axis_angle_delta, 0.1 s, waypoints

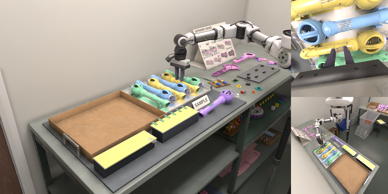R 766 -138 76, -3 1 -100, 87 -50 -3, 26. Base. Camera 579 1234 663, 25 -85 -46, -96 -28 0

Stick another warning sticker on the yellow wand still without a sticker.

position: -0.2 0.0 -0.3; rotation: -0.97 -0.22 -0.12 0.4; gripper: 3.1
base: 0.0 0.0 0.0
